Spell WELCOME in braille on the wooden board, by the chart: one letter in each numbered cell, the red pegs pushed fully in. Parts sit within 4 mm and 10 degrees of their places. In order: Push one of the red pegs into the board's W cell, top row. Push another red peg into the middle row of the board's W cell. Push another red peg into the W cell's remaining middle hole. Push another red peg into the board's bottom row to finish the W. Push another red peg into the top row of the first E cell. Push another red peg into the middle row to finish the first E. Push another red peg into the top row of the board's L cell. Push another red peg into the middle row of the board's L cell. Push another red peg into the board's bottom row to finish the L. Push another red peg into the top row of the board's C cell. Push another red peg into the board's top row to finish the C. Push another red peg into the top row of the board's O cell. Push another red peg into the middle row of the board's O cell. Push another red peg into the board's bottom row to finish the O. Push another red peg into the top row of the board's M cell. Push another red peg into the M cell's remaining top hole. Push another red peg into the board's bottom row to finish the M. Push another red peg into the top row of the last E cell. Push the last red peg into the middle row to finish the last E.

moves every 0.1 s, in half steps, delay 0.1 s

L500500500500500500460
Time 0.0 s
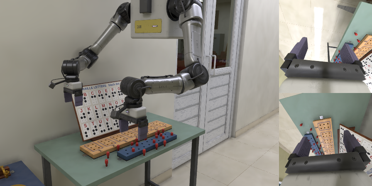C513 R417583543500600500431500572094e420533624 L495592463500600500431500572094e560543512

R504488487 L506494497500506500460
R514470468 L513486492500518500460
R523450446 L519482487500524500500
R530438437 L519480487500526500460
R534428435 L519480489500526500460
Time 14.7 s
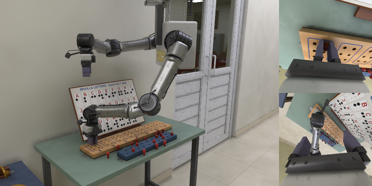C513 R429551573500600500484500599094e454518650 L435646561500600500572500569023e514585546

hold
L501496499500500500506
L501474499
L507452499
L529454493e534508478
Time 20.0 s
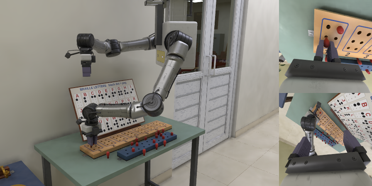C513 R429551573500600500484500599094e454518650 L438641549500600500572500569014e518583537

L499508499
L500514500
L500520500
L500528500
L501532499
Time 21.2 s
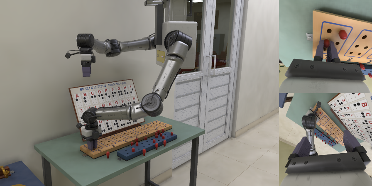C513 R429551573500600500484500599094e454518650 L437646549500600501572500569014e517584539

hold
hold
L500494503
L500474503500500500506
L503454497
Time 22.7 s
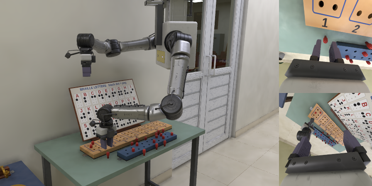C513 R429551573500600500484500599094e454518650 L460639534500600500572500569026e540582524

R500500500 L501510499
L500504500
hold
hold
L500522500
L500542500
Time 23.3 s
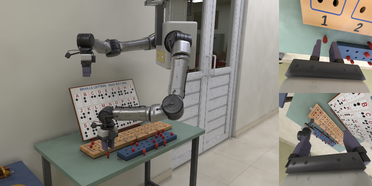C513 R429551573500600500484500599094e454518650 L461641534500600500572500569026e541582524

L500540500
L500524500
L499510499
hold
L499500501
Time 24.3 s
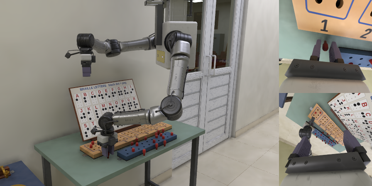C513 R429551573500600500484500599094e454518650 L460648534500600500572500569024e540584526

hold
hold
hold
L500494500
L500470500
L499444501
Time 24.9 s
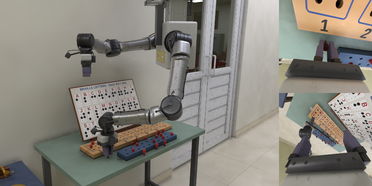C513 R429551573500600500484500599094e454518650 L460647534500600500572500569014e540583526

L488438511
L476448524
L463470542
L456488553
L451498556
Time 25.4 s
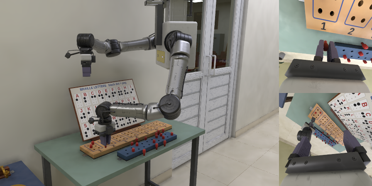C513 R429551573500600500484500599094e454518650 L455635540500600500572500569014e534583527

L451500556
L452504554
L455510552
L469522537
L484528518
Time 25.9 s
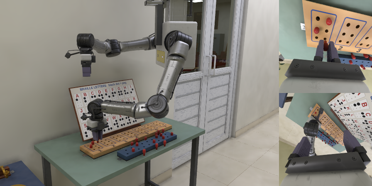C513 R429551573500600500484500599094e454518650 L443636554501600500572500569014e523584536

L494524505
L499514501
hold
hold
hold
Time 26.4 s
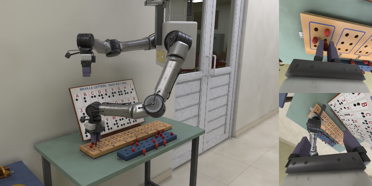C513 R429551573500600500484500599094e454518650 L441641556500600500572500569014e520585539

L499504499
L499510499
L500516500
L501520501
L500526500
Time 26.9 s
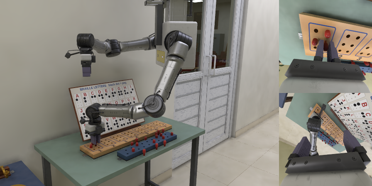C513 R429551573500600500484500599094e454518650 L441643556500600500572500569014e520585540

L501532499
L501526499
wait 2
L501506499
L501502499499500501510
L500500500499500501506
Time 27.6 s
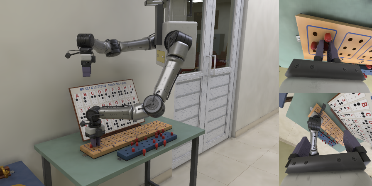C513 R429551573500600500484500599094e454518650 L441647556500600500572500569014e520586541

hold
hold
hold
hold
L501496499500500500506
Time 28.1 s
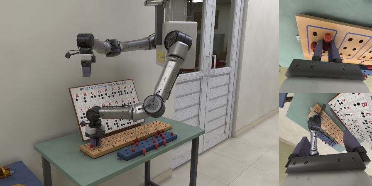C513 R429551573500600500484500599094e454518650 L441647556500600500572500569020e520586541

L501474499
L506452497
L532454490
L560470483
L585488477
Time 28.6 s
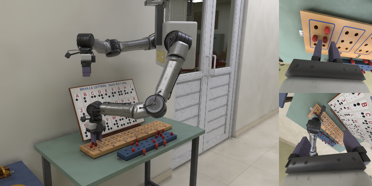C513 R429551573500600500484500599094e454518650 L445638555500600500572501569026e527585535

L589496476e585504466
L590500475
L588502474
L589502473
L589502473
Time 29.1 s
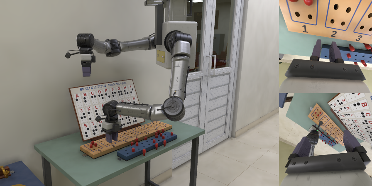C513 R429551573500600500484500599094e454518650 L466637549500600500572500569026e545585527

L588500474
L586502476
L573506479
L554512486
L530514492
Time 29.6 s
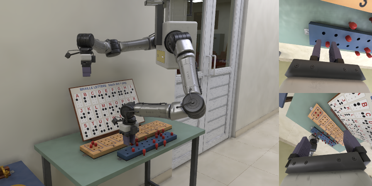C513 R429551573500600500484500599094e454518650 L489638542500600500572500569026e566578518

L512516495
L501512499
hold
hold
hold
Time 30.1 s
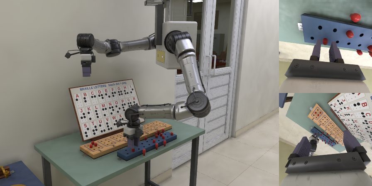C513 R429551573500600500484500599094e454518650 L493641541500600500572500569026e569577517

L500514500
L500528500
L500530500
L500520500
L499510499
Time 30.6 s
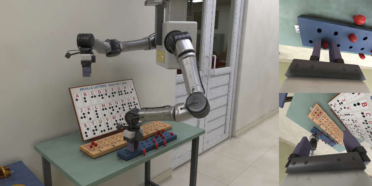C513 R429551573500600500484500599094e454518650 L493646541500600500572500569026e569578519

hold
hold
L500500500500498500474
hold
hold
hold
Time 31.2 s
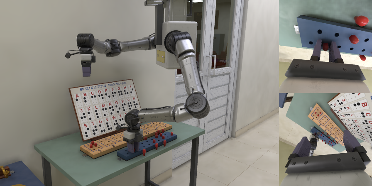C513 R429551573500600500484500599094e454518650 L493646541500600500572500570020e569579519

hold
hold
L500496500
L500476500
L497454500e505490490
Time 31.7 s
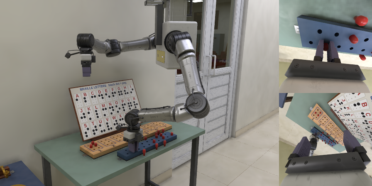C513 R429551573500600500484500599094e454518650 L493646541500600500572500570014e569578519

L484448504
L464454508
L434472514
L411488518
L401498522
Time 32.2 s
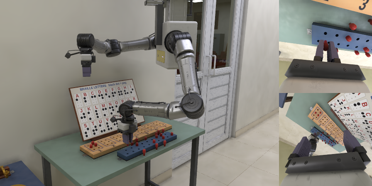C513 R429551573500600500484500599094e454518650 L480635544500600500572500570014e558580520

L400500521
L401500519
L401500519
L407504520
L417508519
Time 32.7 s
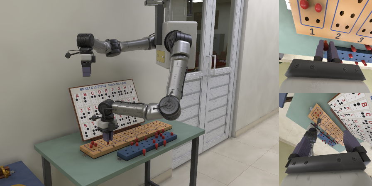C513 R429551573500600500484500599094e454518650 L456635548500600500572500570014e538584528

L446520512
L474528504
L494524500
L500514500
L500506500
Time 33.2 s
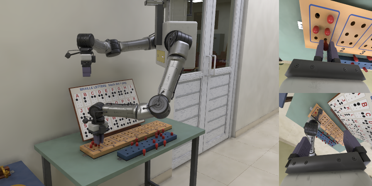C513 R429551573500600500484500599094e454518650 L446640551500600500572500570014e526585535

hold
hold
hold
L500504500
L499508501
L499516501
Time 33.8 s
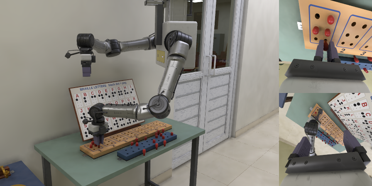C513 R429551573500600500484500599094e454518650 L446641551500600500572500570014e526585535

L500520500
L500528500
L500534500
L501526501
hold
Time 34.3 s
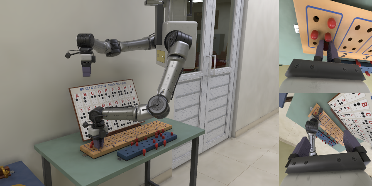C513 R429551573500600500484500599094e454518650 L446646551500600500572500570014e525585537

hold
L501506501
L500500500500500500510
L500500500500500500506
hold
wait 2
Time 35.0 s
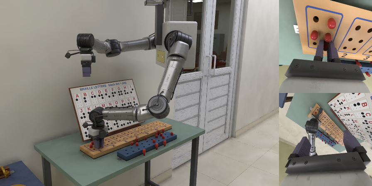C513 R429551573500600500484500599094e454518650 L446646551500600500572500570019e525586537

hold
L501496501500500500506
L501474501
L506452497
L533454492
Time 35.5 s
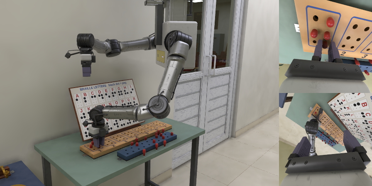C513 R429551573500600500484500599094e454518650 L446641551500600500572500570026e526585535

L564470487
L586488487e579504468
L590498486
L590502486
L589500484
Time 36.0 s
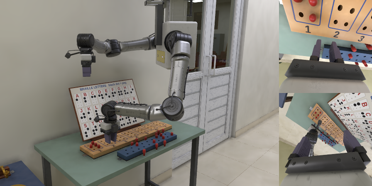C513 R429551573500600500484500599094e454518650 L465637548500600500572500570026e541585528

L590500486
L590502486
L590502486
L590500486
L590500486
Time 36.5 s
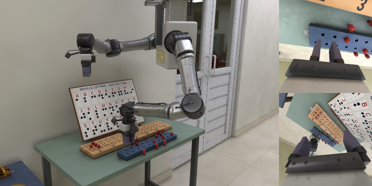C513 R429551573500600500484500599094e454518650 L489637544500600500572500570026e564579519

L586502484e575460478
L573506488e563466486
L554512491
L530516494
L513516499
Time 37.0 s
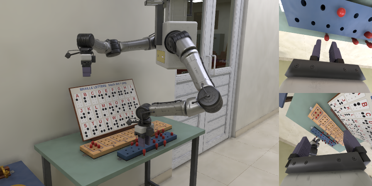C513 R429551573500600500484500599094e454518650 L508639540500600500572500570026e581570514

L504512502
hold
hold
hold
L497522500
L497542500
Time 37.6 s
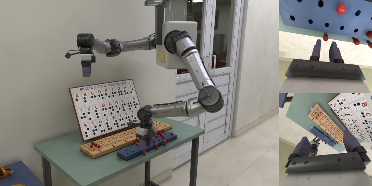C513 R429551573500600500484500599094e454518650 L509641540500600500572500570026e582570515

L499540501
L500524500
hold
hold
L500500500500500500474
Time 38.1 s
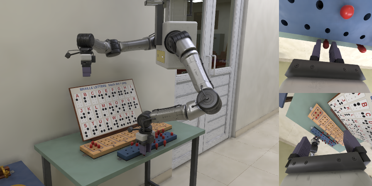C513 R429551573500600500484500599094e454518650 L509648540500600500572500570026e581573517

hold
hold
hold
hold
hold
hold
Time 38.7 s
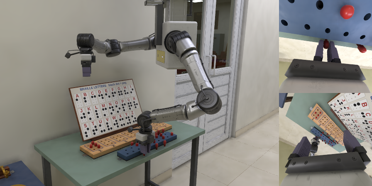C513 R429551573500600500484500599094e454518650 L509648540500600500572500570014e581573517

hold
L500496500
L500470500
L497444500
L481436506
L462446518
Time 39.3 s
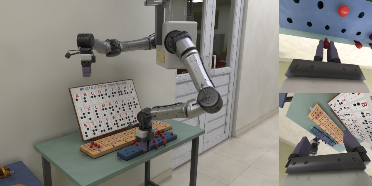C513 R429551573500600500484500599094e454518650 L509642541500600500572500570014e582570515

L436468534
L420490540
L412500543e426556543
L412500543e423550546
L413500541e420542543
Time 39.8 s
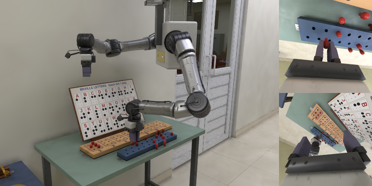C513 R429551573500600500484500599094e454518650 L492635549500600500572500570014e567579519

L413500541e417534543
L413500541e419528544
L414500543
L413500541
L414500543
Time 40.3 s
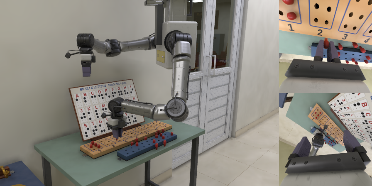C513 R429551573500600500484500599094e454518650 L468635560501600500572500570014e545588532

L417502540
L426508535
L451520523
L475528512
L493526504
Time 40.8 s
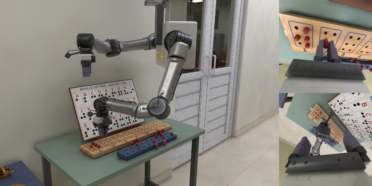C513 R429551573500600500484500599094e454518650 L448637569501600500572500570014e525589543

L499514501
L500506500
L501502499
hold
hold
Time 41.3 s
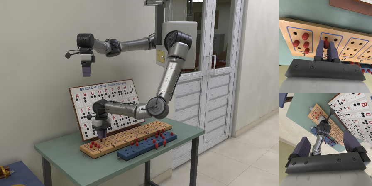C513 R429551573500600500484500599094e454518650 L447641570500600500572500570014e525589544

L500504500
L500508500
L500514500
L500520500
L500528500
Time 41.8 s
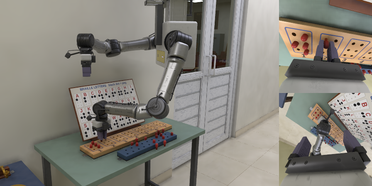C513 R429551573500600500484500599094e454518650 L447643570500600500572500569014e525589545

L500532500
L500524500
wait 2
L500504500
L500500500500500500510
L500500500500500500506
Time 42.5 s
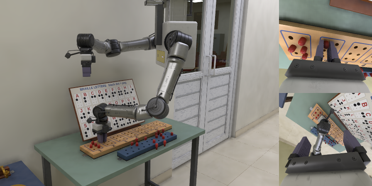C513 R429551573500600500484500599094e454518650 L447647570500600500572500569014e525590546

hold
hold
hold
hold
L500494500500500500506
L500472500
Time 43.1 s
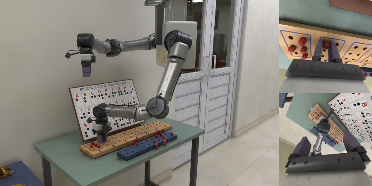C513 R429551573500600500484500599094e454518650 L447646570500600500572500569020e525590546

L506452497
L532456490
L562472485
L582488483
L584496480
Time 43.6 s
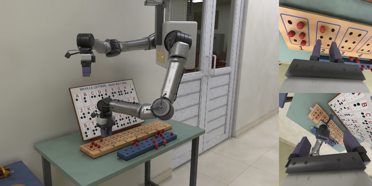C513 R429551573500600500484500599094e454518650 L458637567500600500572500569026e535589538

L582500480
L582502480
L584502480
L584500480500500500500e581486470
L584500480e581482473
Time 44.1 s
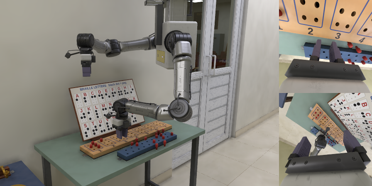C513 R429551573500600500484500599094e454518650 L481637562500600500572500569026e556587529

L580502481
L569506483
L554512486
L531516493
L513516496
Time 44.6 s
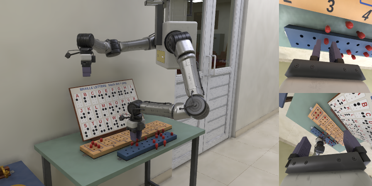C513 R429551573500600500484500599094e454518650 L497639558500600500572500569026e571581524

L503510500
hold
hold
hold
L499516501
L499530501
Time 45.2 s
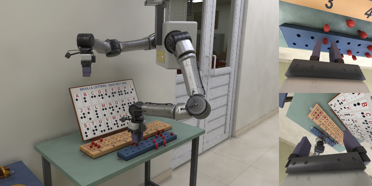C513 R429551573500600500484500599094e454518650 L498641558500600500572500569026e571582524

L500530500
L500522500
hold
hold
L500500500
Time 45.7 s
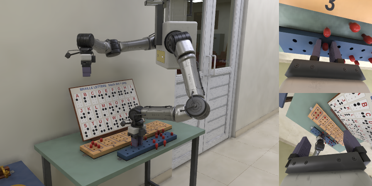C513 R429551573500600500484500599094e454518650 L498646558500600500572500569026e571583526

L500500500500500500474
hold
L500500500
hold
hold
hold
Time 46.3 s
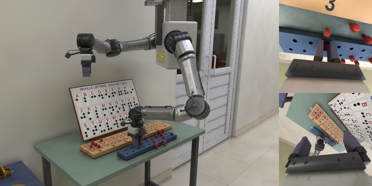C513 R429551573500600500484500599094e454518650 L498646558500600500572500569014e571583526

L500488500
L500464500
L491448502
L476448506
L454462515
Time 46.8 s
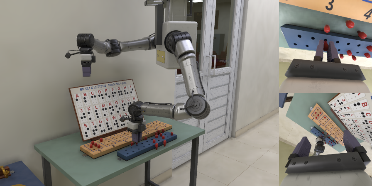C513 R429551573500600500484500599094e454518650 L495637558500600500572500569014e569582524

L432482524
L419496527
L417498527
L417498527
L418500526
